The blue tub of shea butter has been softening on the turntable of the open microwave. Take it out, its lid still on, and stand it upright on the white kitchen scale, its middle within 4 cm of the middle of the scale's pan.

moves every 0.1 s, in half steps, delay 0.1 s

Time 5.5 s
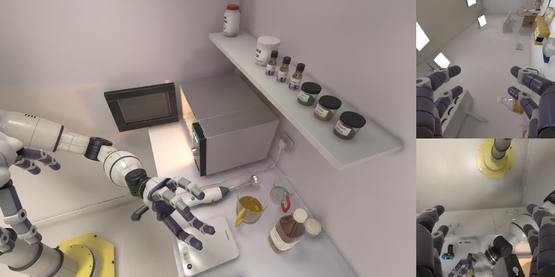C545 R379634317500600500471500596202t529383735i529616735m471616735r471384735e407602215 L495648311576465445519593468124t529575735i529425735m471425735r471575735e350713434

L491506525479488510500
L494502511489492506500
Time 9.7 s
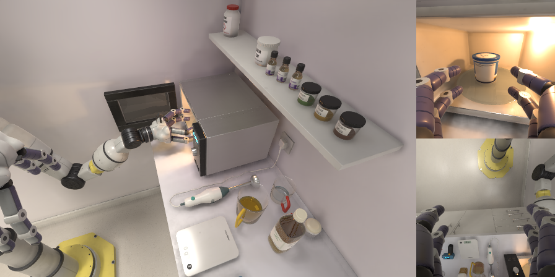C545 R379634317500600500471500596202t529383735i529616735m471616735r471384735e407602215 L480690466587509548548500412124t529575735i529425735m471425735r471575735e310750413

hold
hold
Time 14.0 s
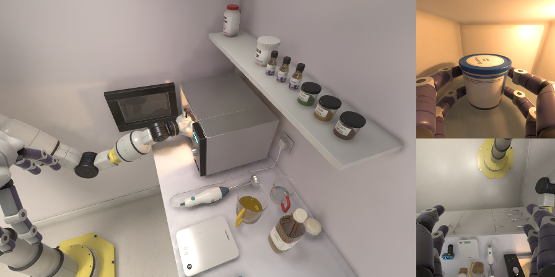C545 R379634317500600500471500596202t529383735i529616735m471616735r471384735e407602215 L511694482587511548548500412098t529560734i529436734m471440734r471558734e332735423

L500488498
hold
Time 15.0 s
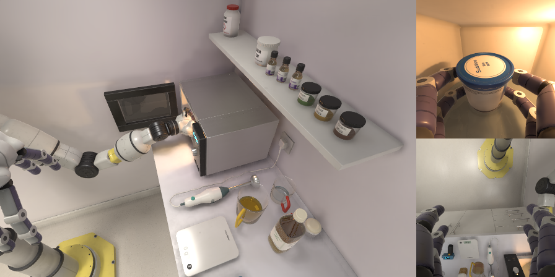C545 R379634317500600500471500596202t529383735i529616735m471616735r471384735e407602215 L511693482587510548548500412097t529560734i529438735m471439734r471559734e332734423

L500504500t500509500i500491499m500491500r500511500
L498512500t500511500i500489499m500488500r500514500
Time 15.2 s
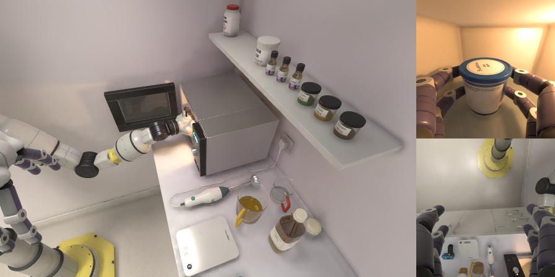C545 R379634317500600500471500596202t529383735i529616735m471616735r471384735e407602215 L511693482587510548548500412104t529564734i529434735m471436734r471562734e332734423

L500514500m500493500r500509500
L500514500t500502500i500498500r500503500
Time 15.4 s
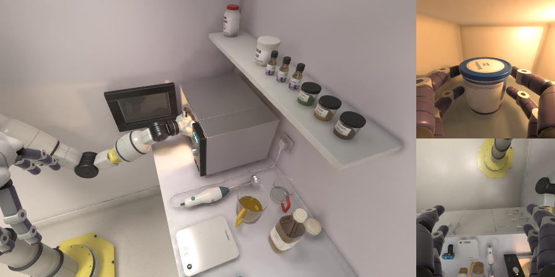C545 R379634317500600500471500596202t529383735i529616735m471616735r471384735e407602215 L511694482587510548548500412119t529572734i529427734m471428734r471572735e332734422

L500510500i500502500r500499500
L498508500
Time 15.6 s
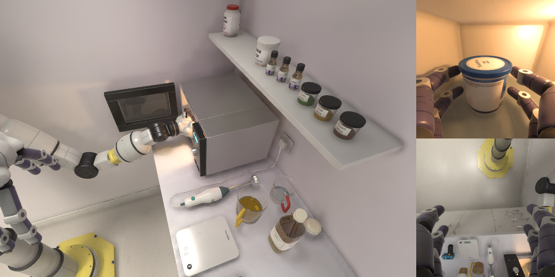C545 R379634317500600500471500596202t529383735i529616735m471616735r471384735e407602215 L511695482587510548548500412121t529573734i529426734m471428734r471573735e332735422

L500504500
hold
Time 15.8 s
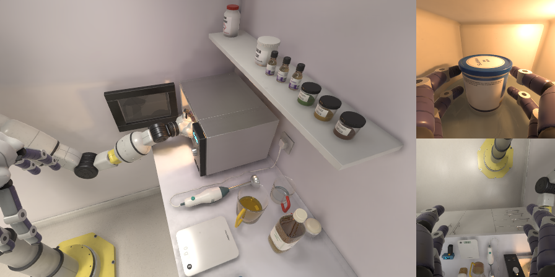C545 R379634317500600500471500596202t529383735i529616735m471616735r471384735e407602215 L510696482587510548548500412119t529572734i529428734m471428734r471572735e331735422

hold
hold
L491500496t500495500i500506500m500505500r500495500
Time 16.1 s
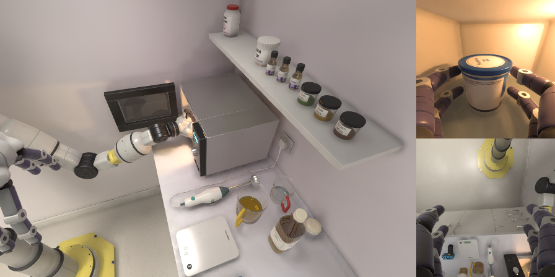C545 R379634317500600500471500596202t529383735i529616735m471616735r471384735e407602215 L511696482587510548548500412119t529572734i529428734m471428734r471572735e331735422

L485500495e487510501
L487500495t500495500i500505500m500505500r500495500e489508504
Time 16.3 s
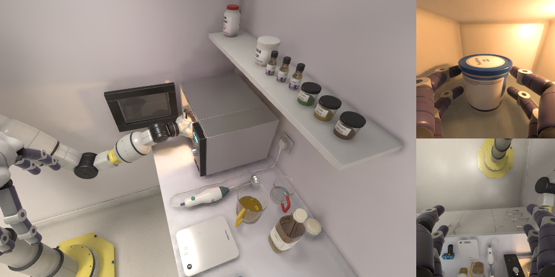C545 R379634317500600500471500596202t529383735i529616735m471616735r471384735e407602215 L509696481587510548548500412113t529569734i529431734m471430734r471570735e330736422

Lt500495500i500505500m500505500r500495500
Lt500495500i500505500m500505500r500495500
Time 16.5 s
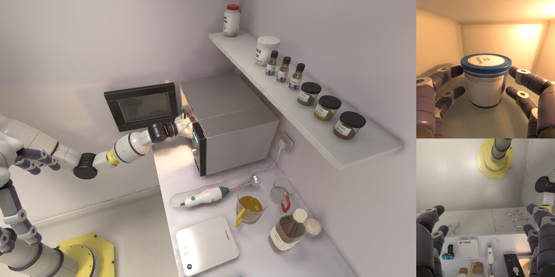C545 R379634317500600500471500596202t529383735i529616735m471616735r471384735e407602215 L508696481587510548548500412108t529567734i529433734m471432734r471567735e330737422

Lt500495500i500505500m500505500r500495500
L500500500t500501500i500500501m500505500r500495500
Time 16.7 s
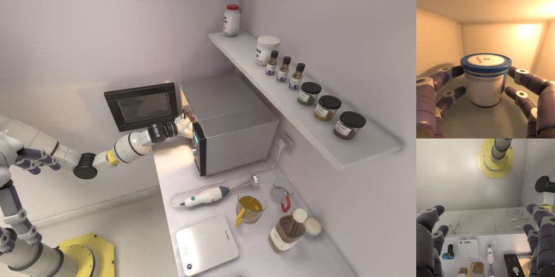C545 R379634317500600500471500596202t529383735i529616735m471616735r471384735e407602215 L508696481587510548548500412103t529565734i529436734m471435734r471564735e330737422

Lm500505500r500495500
Lm500505500r500499500
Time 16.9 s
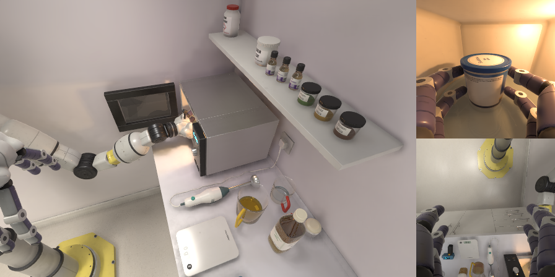C545 R379634317500600500471500596202t529383735i529616735m471616735r471384735e407602215 L508696481587510548548500412103t529564734i529436734m471438734r471562735e330737422

Lm500505500
Lt500488499i500516498m500516498r500484498
Lt500476497i500534494m500532494r500466494
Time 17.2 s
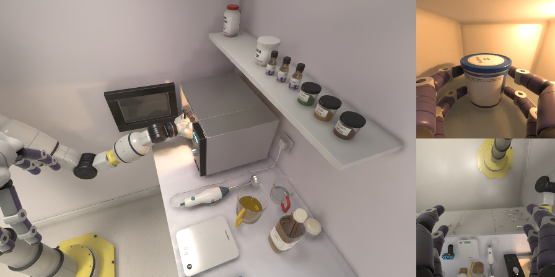C545 R379634317500600500471500596202t529383735i529616735m471616735r471384735e407602215 L508696481587510548548500412104t529565734i529435735m471441734r471562735e330737422

Lt500466494i500547489m500546488r500452488
Li500546489
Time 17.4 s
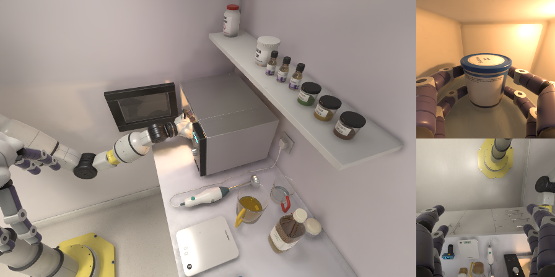C545 R379634317500600500471500596202t529383735i529616735m471616735r471384735e407602215 L508696481587510548548500412099t529562734i529438735m471442734r471559735e330737422

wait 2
L500494500
L500486500
L500480500
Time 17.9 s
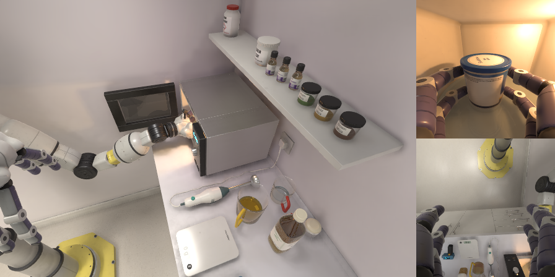C545 R379634317500600500471500596202t529383735i529616735m471616735r471384735e407602215 L508696481587511548548500412098t529562734i529438735m471442734r471559734e330736422

L500476500
L498480500
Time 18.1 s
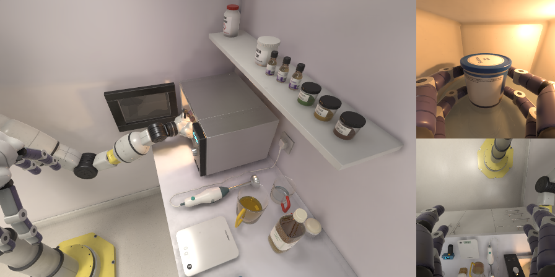C545 R379634317500600500471500596202t529383735i529616735m471616735r471384735e407602215 L509695481587511548548501412098t529562734i529438735m471442734r471559734e330736422

L498488500
hold
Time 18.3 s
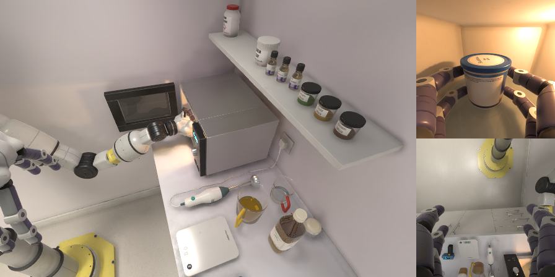C545 R379634317500600500471500596202t529383735i529616735m471616735r471384735e407602215 L508693481587511548548501412098t529562734i529438735m471442734r471559734e331736422

L500494498500500498500
L498496498
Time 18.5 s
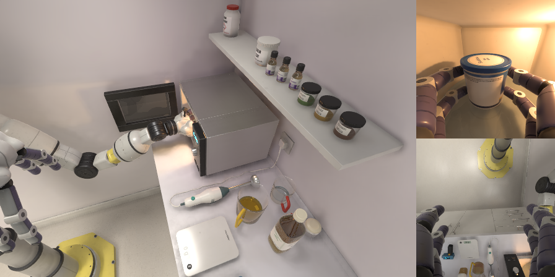C545 R379634317500600500471500596202t529383735i529616735m471616735r471384735e407602215 L508693481587511548548501412098t529562734i529438735m471442734r471559734e331735422

L487496495
L471496490
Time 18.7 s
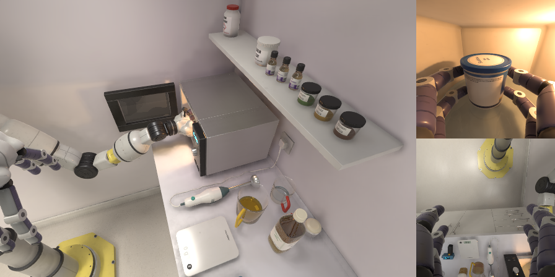C545 R379634317500600500471500596202t529383735i529616735m471616735r471384735e407602215 L509693481587511548548500412098t529562734i529438735m471442734r471559734e331736422

L453494480e468528495
L438492473e456536495
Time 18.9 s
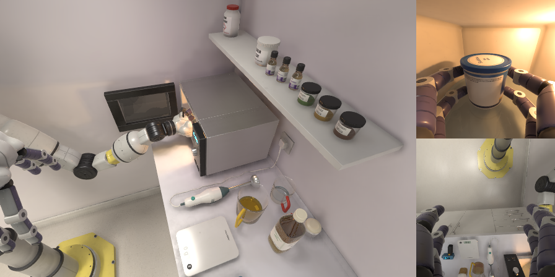C545 R379634317500600500471500596202t529383735i529616735m471616735r471384735e407602215 L506693480587511548548500412098t529562734i529438735m471442734r471559734e329737421

L423492469500502498500
L413490465
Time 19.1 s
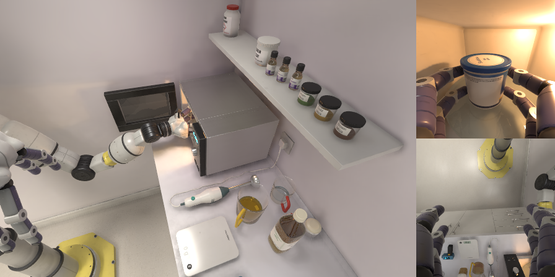C545 R379634317500600500471500596202t529383735i529616735m471616735r471384735e407602215 L499692477587511548548500412098t529562734i529438735m471442734r471559734e324741421

L409490464e437542479
L408492462e437538479
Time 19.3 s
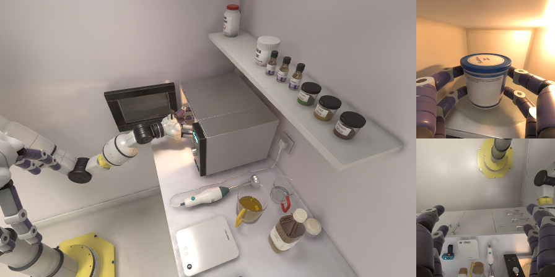C545 R379634317500600500471500596202t529383735i529616735m471616735r471384735e407602215 L490692473588511546547500412098t529562734i529438735m471442734r471559734e317746419

L410492461500500500500
L412492453500502500500
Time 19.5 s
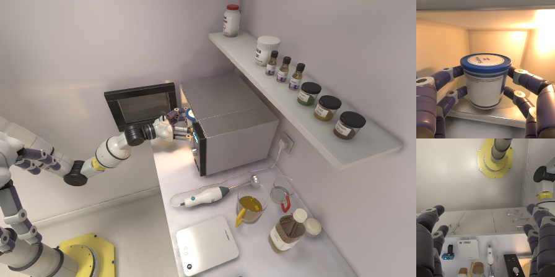C545 R379634317500600500471500596202t529383735i529616735m471616735r471384735e407602215 L480691469588510546547500411098t529562734i529438735m471442734r471559734e310750418

L418490444500504498500e438530473
L428492436500504498500e442526473
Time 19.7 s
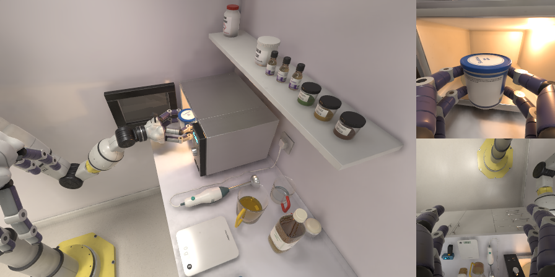C545 R379634317500600500471500596202t529383735i529616735m471616735r471384735e407602215 L470691464589511545545500411098t529562734i529438735m471442734r471559734e303754415

L438494426502506500500
L449492414502510500500
